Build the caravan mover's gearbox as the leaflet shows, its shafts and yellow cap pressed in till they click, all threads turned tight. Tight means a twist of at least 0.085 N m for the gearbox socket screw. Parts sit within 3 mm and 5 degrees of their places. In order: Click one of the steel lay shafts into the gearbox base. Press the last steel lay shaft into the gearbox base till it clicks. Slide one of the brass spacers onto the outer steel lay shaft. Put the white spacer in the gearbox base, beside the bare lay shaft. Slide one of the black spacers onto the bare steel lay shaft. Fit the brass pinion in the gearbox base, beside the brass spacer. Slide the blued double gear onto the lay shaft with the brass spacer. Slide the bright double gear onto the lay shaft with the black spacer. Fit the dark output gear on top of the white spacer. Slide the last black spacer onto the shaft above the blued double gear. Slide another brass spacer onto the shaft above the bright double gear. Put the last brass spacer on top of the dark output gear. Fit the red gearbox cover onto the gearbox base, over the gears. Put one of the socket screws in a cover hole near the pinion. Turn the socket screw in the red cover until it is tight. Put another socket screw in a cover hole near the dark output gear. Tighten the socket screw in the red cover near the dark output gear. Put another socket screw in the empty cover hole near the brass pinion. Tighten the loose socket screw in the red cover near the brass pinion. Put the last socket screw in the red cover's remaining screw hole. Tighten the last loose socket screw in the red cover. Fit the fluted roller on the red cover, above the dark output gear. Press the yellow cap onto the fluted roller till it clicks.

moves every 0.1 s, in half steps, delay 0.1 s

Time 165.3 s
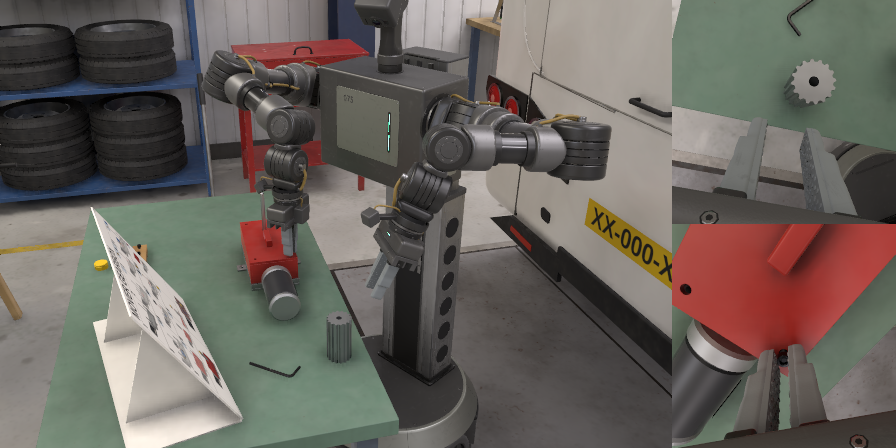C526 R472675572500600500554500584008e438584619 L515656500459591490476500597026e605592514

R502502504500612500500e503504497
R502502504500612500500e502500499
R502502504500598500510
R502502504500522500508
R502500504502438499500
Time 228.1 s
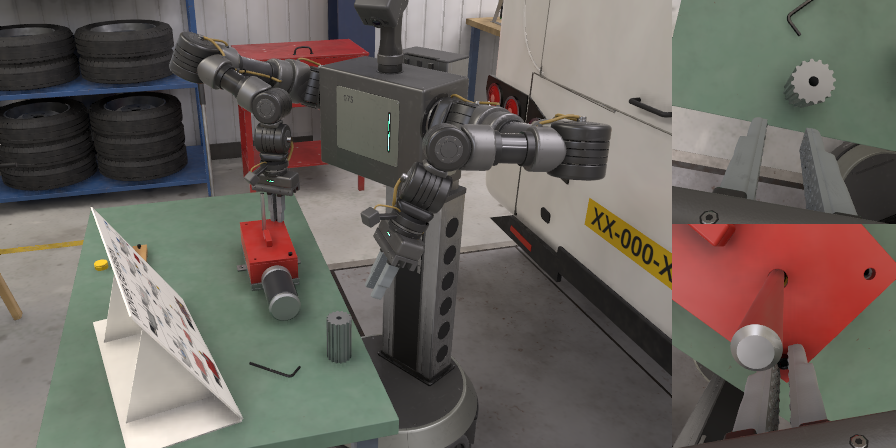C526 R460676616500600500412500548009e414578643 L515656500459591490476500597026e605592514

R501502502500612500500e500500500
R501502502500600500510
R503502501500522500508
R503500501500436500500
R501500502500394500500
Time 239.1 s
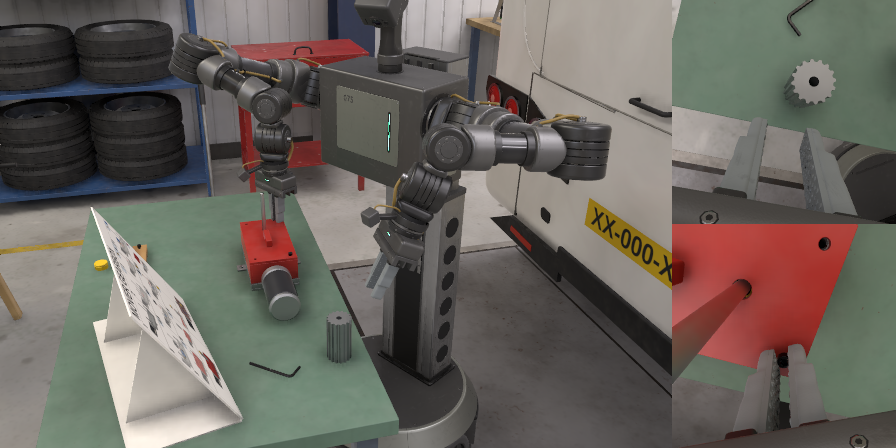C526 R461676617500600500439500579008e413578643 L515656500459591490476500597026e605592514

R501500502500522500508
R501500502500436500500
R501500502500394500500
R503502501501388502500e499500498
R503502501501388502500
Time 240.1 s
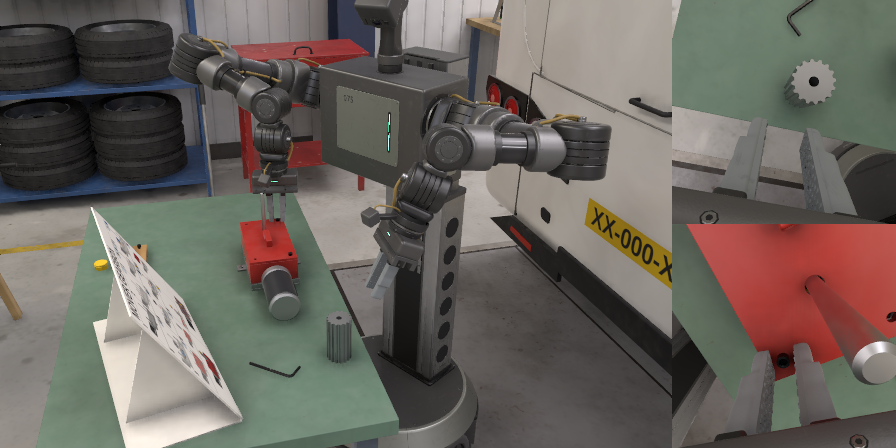C526 R460676617500600500401500488016e414578643 L514656500459591490476500597026e605592514

R503502501500604500500
R501502502500612500500e499500503
R501502502500614500500
R501502502500616500500
R501502502500614500500
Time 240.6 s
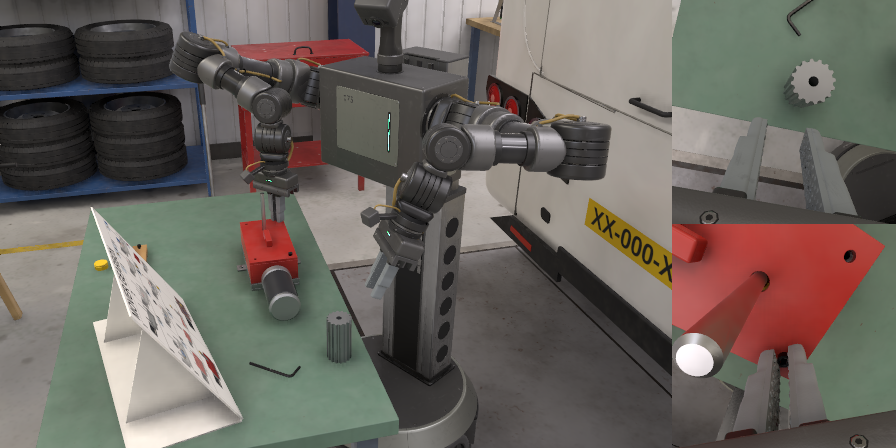C526 R461676617500600500424500565008e414578643 L515656500459591490476500597026e605592514

R501502502500486500510
R501502502500436500508
hold
hold
hold
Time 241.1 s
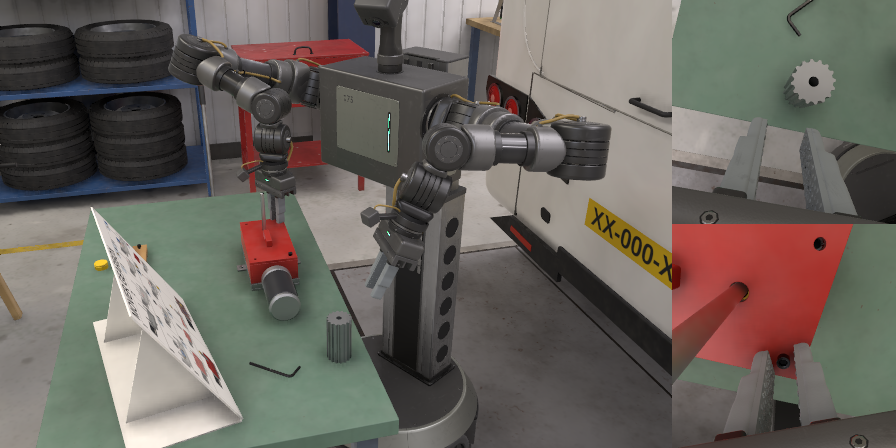C526 R460676617500600500434500575017e413579644 L515656500459591490476500597026e605592514

R503500503500500500483
hold
hold
R502500504501506502500e502496499
R502500504501510502500e502496499
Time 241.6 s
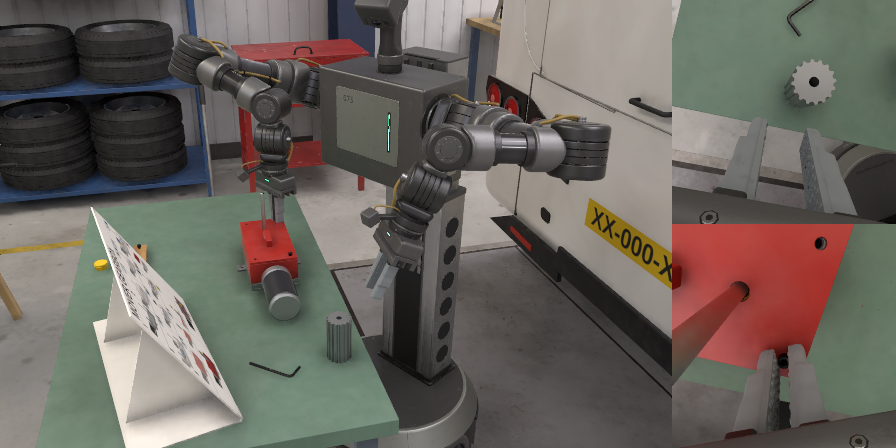C526 R460676616501600500434500575009e413579643 L515656500459591490476500597026e605592514

R501500502500508500500
hold
hold
R501500502500500500510
R501500502500500500509
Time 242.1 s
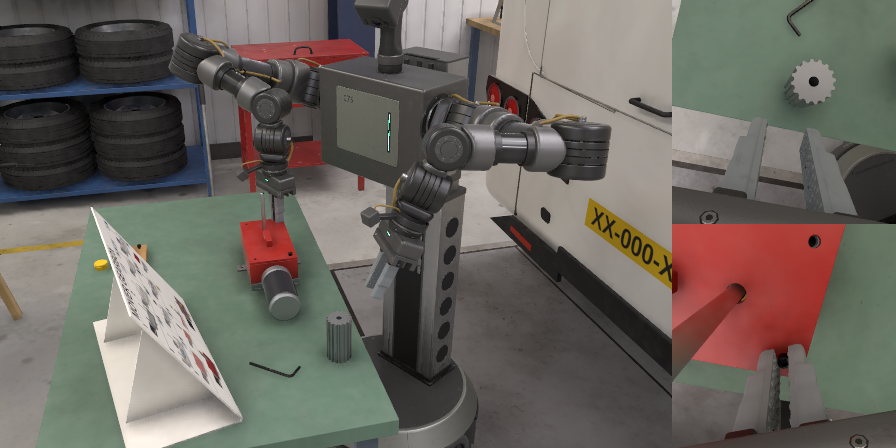C526 R460676617500600500437500578009e414578643 L515656500459591490476500597026e605592514

hold
hold
hold
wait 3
R503484503
R503464503
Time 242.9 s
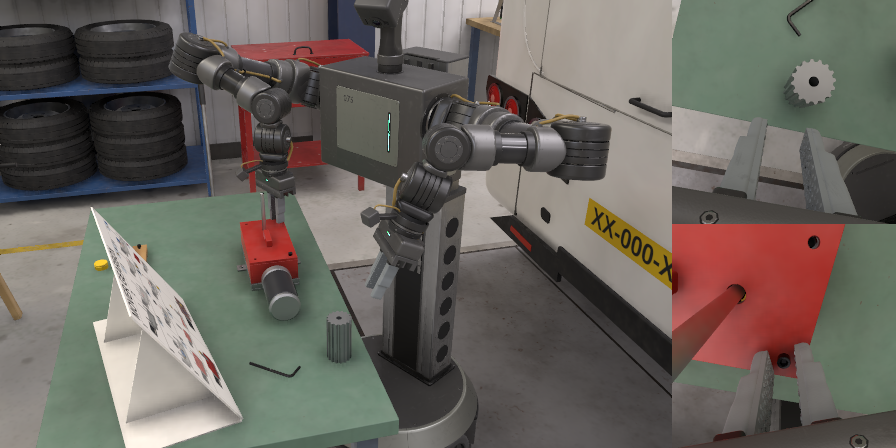C526 R460675617500600500437500578018e414578643 L515656500459591490476500597026e605592514

R501440502
R495424503500498500500
R475422503500494500500
R450434501500490500512e486458566
R422468499500486500500
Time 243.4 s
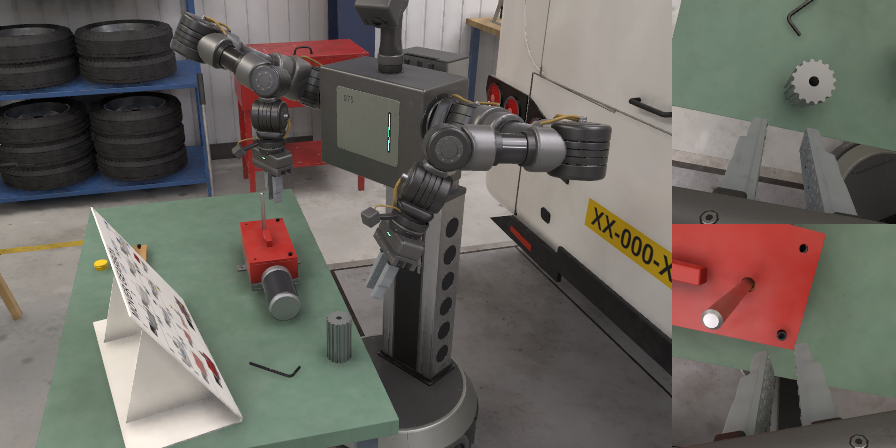C526 R458659617500600500436500577018e414566653 L515656500459591490476500597026e605592514

R403500496500482500500
R396516491500482500500
R395518483498482501500
R396516475499482503500
R398514470499484503500e491518500
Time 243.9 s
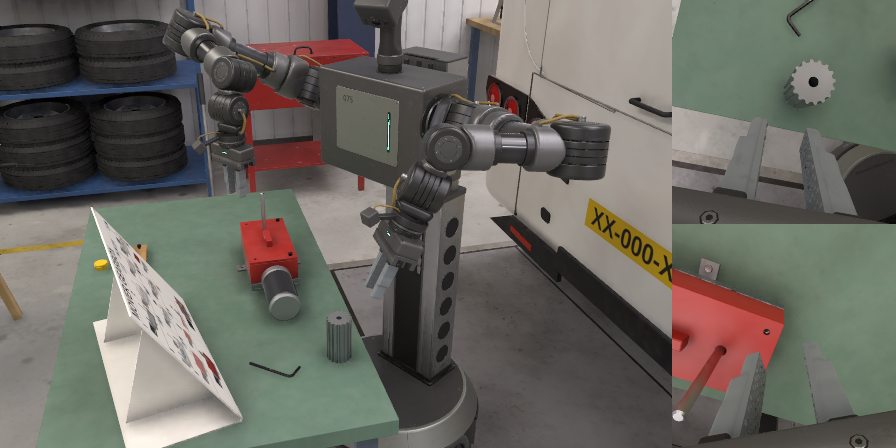C526 R433657614501600500425501566030e406568666 L514656500459591490476500597026e605592514

R402514464499486503500e497514488
R402514459499486503500e501516478
R405514456498486501500
R405512452498488501500
R407512451499488503500
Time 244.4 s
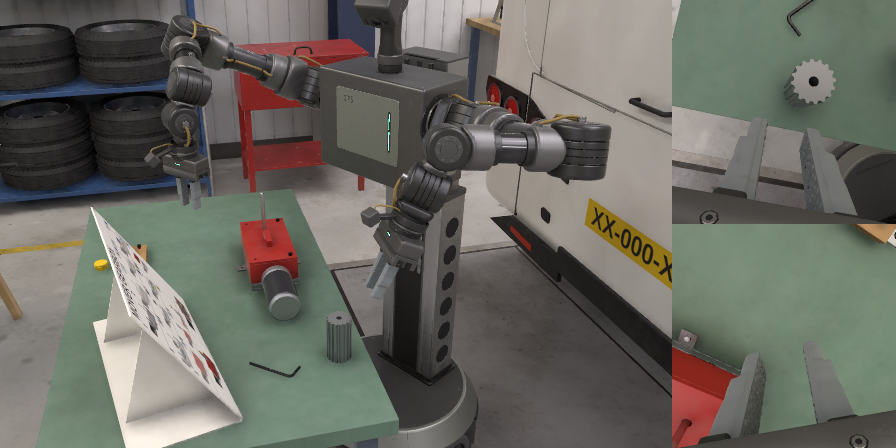C526 R407660604501600500417501555030e405572664 L515656500459591490476500597026e605592514

R408514450499488503500
R413524450499488503500
R422538455499490503500
R442558465499492503500
R465572477
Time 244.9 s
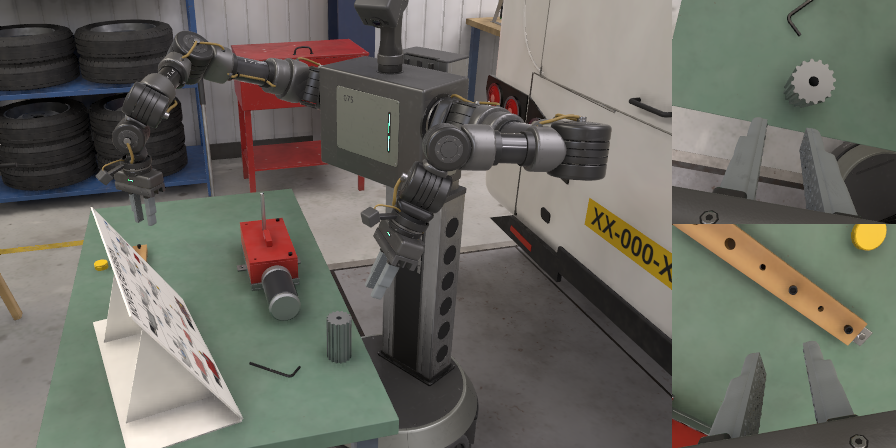C526 R382666591501600500411501546030e409581648 L515656500459591490476500597026e605592514

R486566489
R499550498
R504526500
hold
hold
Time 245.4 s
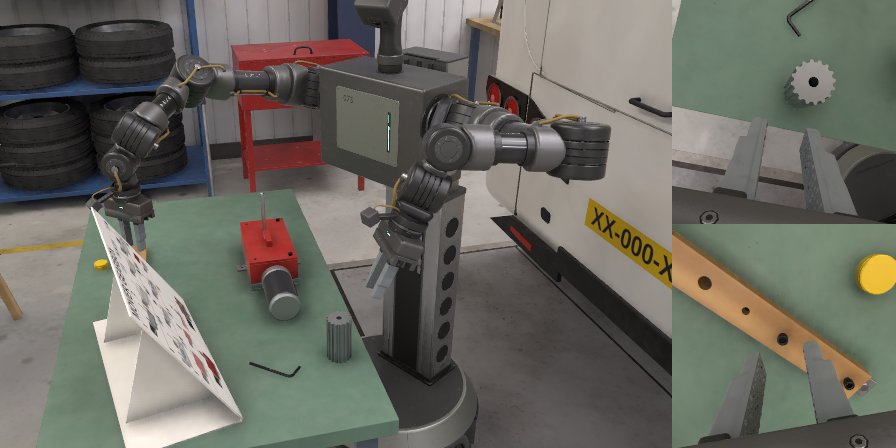C526 R377680588500600500411500545030e410592642 L514656500459591490476500597026e605592514

R503502503
hold
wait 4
R504502505
hold
R503500503
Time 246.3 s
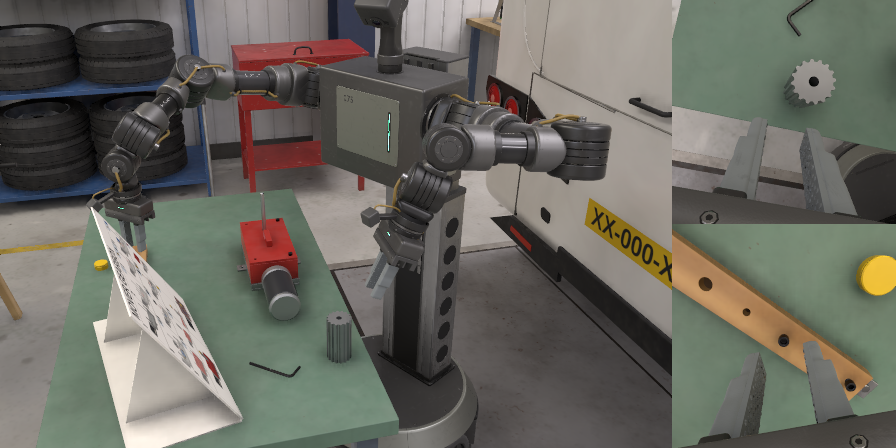C526 R377680588500600500411500545030e410592642 L515656500459591490476500597026e605592514

hold
R503500503500498500500
R502508504e505518487
R502518504e501530488
R503530503e502540486
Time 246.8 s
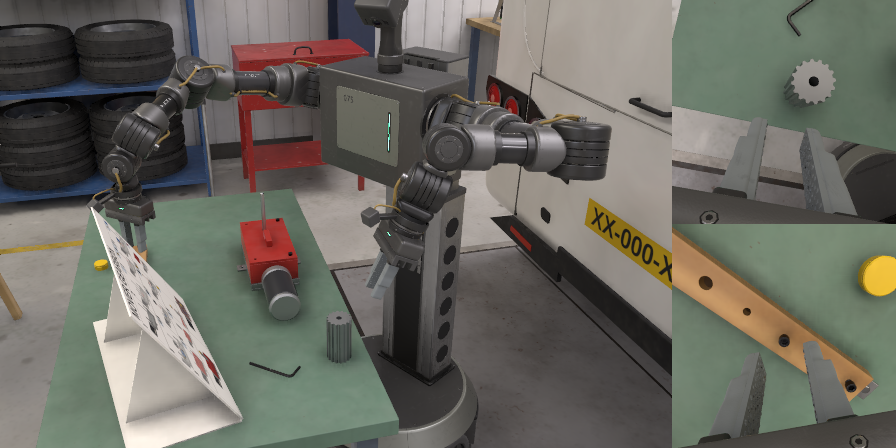C526 R377681588500600500410500544030e410592642 L515656500459591490476500597026e605592514

R503538501e502542486
R503534501
R502524504
R502514504
hold
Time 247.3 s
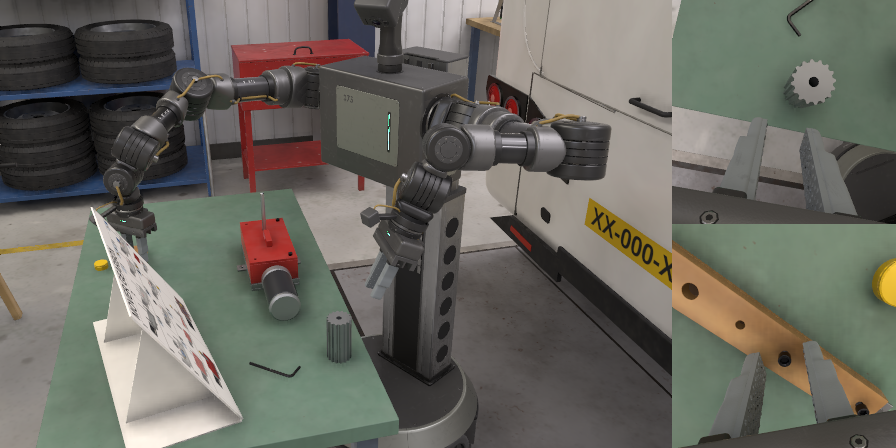C526 R377688588500600500410500544030e409599641 L515656500459591490476500597026e605592514

hold
R504500505500500500470
hold
hold
hold
hold
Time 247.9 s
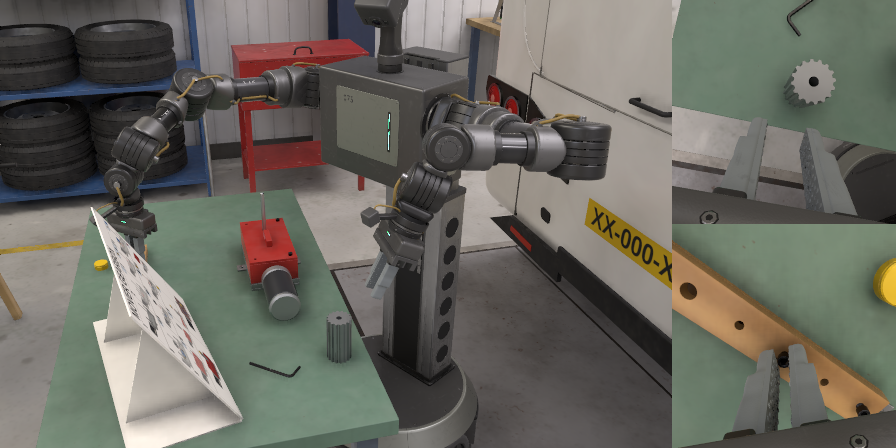C526 R377689588500600500410500544009e409600641 L515656500459591490476500597026e605592514

hold
hold
hold
R503484503
R503466503
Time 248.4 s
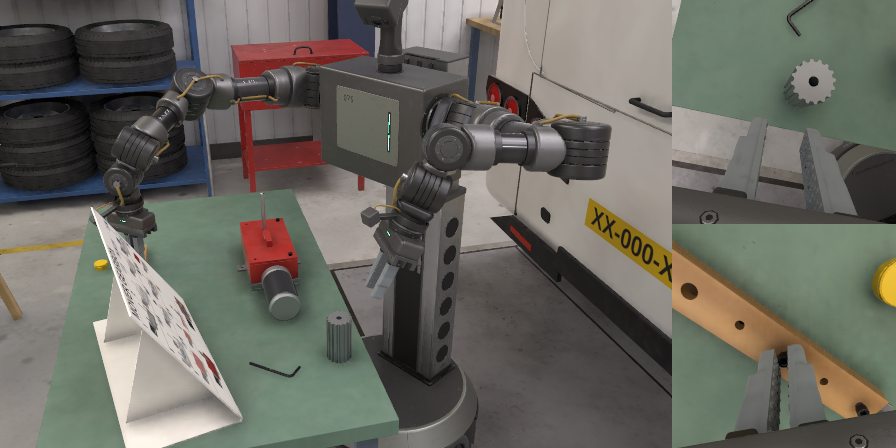C526 R377688588500600500410500544008e409600641 L515656500459591490476500597026e605592514

R513440500
R530426497
R559432488500496500500
R586452482502494499500
R604472476502494499500
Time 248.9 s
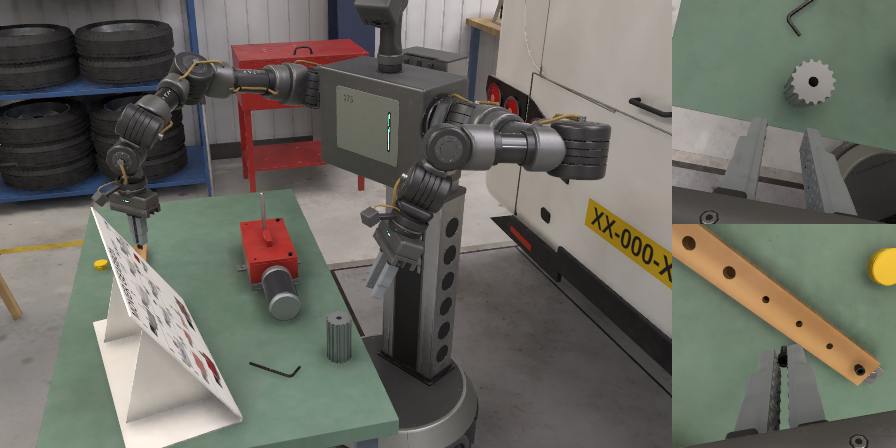C526 R383674586500600499410500543007e410589643 L515656500459591490476500597026e605592514

R611484473500494500500
R610488471500492500500e528476476
R613488472499492498500e536474468
R613486472499492498500
R615486471500492500500
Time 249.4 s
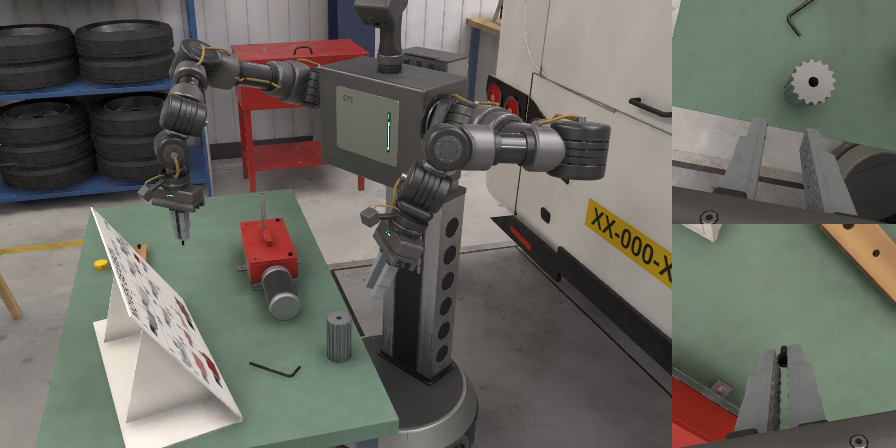C526 R411668579499600500407500537007e415581640 L515656500459591490476500597026e605592514

R611488473502492499500
R609490474502492499500e554482455
R606490473500494500500e557480456
R603494474500494500500e553492458
R572512484499496498500e533512467
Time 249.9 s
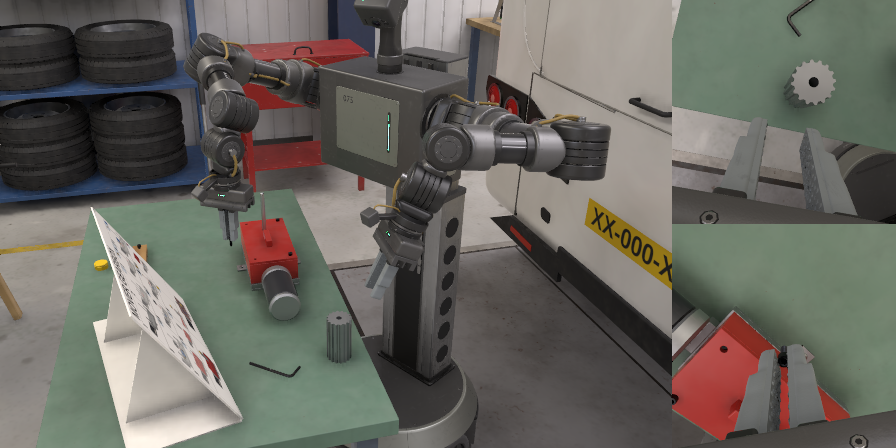C526 R441665571499600500405499531007e428576630 L514656500459591490476500597026e605592514

R537528494
R511524499499498498500
hold
R501502502
hold
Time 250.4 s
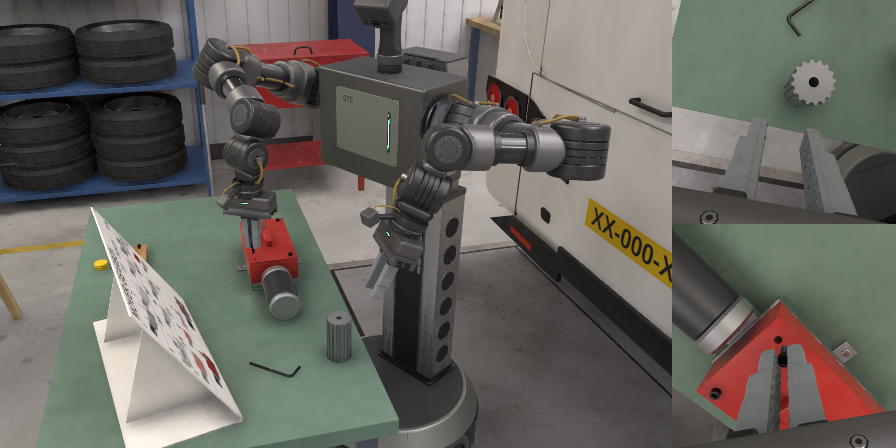C526 R451668568500600500404500528007e432578625 L514656500459591490476500597026e605592514

hold
hold
hold
hold
hold
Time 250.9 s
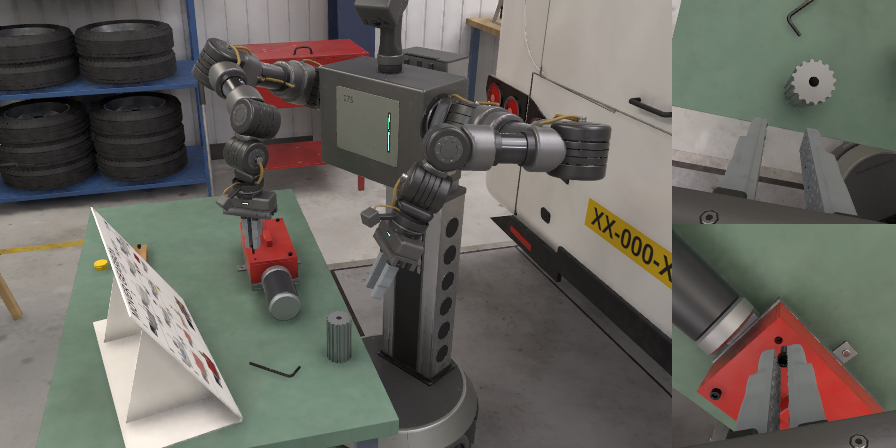C526 R451668568500600500404500528007e432578625 L514656500459591490476500597026e605592514

R499500503
hold
hold
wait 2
R506506499
R511512495
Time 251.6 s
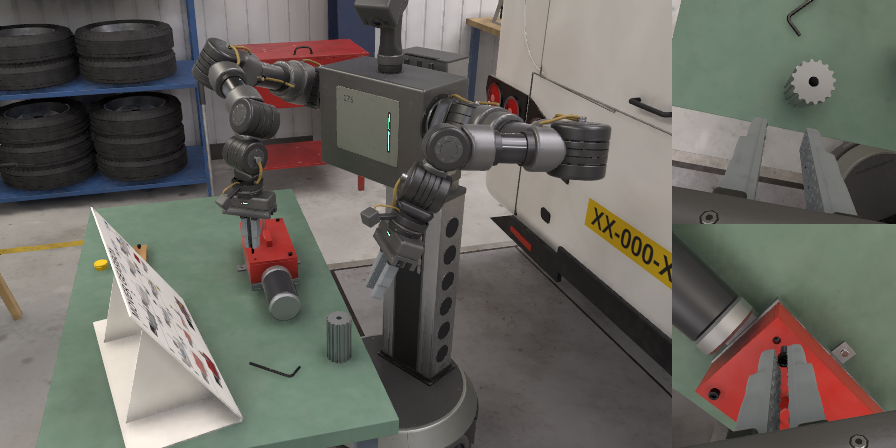C526 R450668568500600500404500528007e432578625 L515656500459591490476500597026e605592514

R509516496
R504514498
R501514502
R502512504
R502508504
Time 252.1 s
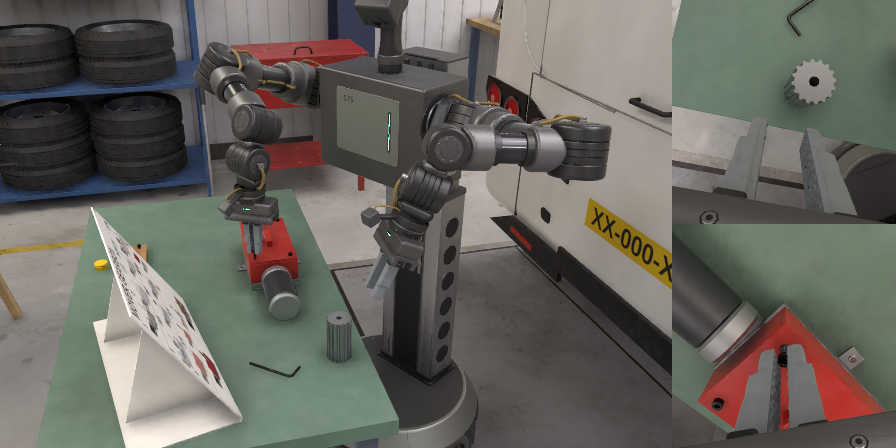C526 R452672567500600500404500528007e433581623 L515656500459591490476500597026e605592514

hold
R503500501
R504500498
hold
R503502501
